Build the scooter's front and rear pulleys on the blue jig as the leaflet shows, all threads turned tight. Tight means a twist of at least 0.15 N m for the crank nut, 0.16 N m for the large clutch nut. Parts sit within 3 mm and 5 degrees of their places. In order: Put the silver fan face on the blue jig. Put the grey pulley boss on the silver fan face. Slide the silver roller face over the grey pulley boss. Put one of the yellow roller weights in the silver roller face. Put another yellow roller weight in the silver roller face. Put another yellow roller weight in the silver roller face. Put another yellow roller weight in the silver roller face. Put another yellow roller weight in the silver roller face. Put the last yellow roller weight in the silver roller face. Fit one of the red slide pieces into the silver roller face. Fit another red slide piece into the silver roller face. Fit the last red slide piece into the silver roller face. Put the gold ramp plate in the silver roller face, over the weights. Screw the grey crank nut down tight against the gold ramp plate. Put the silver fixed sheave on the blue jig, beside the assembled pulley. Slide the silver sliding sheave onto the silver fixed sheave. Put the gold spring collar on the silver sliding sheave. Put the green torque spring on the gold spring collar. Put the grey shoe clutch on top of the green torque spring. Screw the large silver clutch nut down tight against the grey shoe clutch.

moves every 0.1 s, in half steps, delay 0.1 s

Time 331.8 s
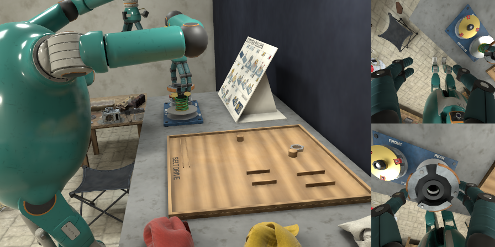C520 R488576567500600500541500409094t500442646i512554647m488553647e501527494 L443540616498600500566502425079t500549646i512452647m488452647e374502632

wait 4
R500504500499502499500
R497512500500506497500
R497516500
R499512499
hold
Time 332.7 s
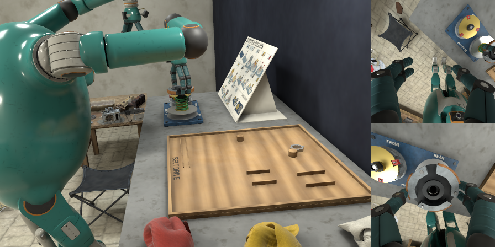C520 R488579567501600500539500408094t500442646i512554647m488553647e501529493 L443540616498600500566502425079t500549646i512452647m488452647e374502632

R500500500
hold
hold
R500506500
R500516500
R500518500
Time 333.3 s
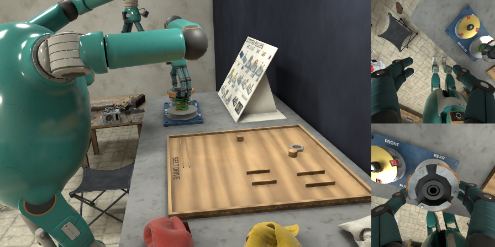C520 R488581567501600500539500408094t500442646i512554647m488553647e501529493 L443540616498600500566502425079t500549646i512452647m488452647e374502632

R500512500
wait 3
Rt500533498i500476499m500473499
R500500500t500514501i500490501m500489501
R500492500t500499500i500501500m500501500
R500482500t500498500i500502500m500502500
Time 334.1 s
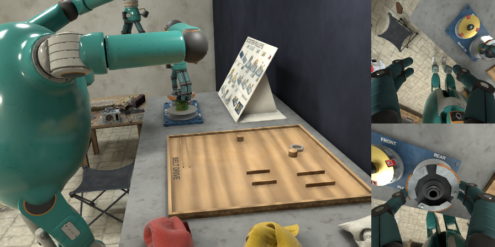C520 R488584567501600500539500408095t500442645i512555647m488554647e501531493 L443540616498600500566502425079t500549646i512452647m488452647e374502632

R500472500t500497500i500503500m500503500
R500472500t500497500i500504500m500503500
R499486499t500492500i500509500m500509500
Rt500494500i500507500
R500500500t500497500
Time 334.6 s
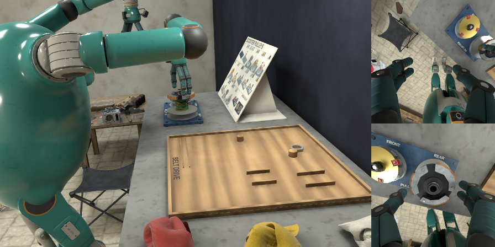C520 R488578567501600500539500408106t500436645i512560647m488559647e501528493 L443540616498600500566502425079t500549646i512452647m488452647e374502632

hold
R500496500t500509500i500497500m500496500
R501480499500498500500t500515500i500489500m500489500
R505464494500494500500t500513500m500489500
R521468478499492501500i500489500m500489500
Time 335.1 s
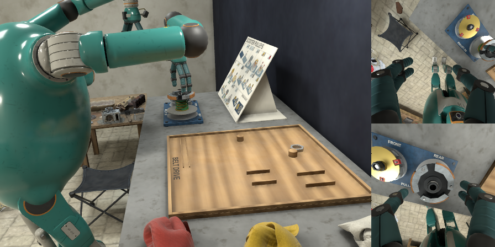C520 R488575567501600500540500408098t500443646i512558647m488558647e501528493 L443540616498600500566502425079t500549646i512452647m488452647e374502632

R538484459499490501500t500503500i500489500m500489500
R556498440500486500500t500503500i500489500m500489500
R567506429500484500500t500505500i500489500m500489500
R570512426500484500500t500507500i500489500m500488500
R570518426500484500500t500508500i500489500m500488500
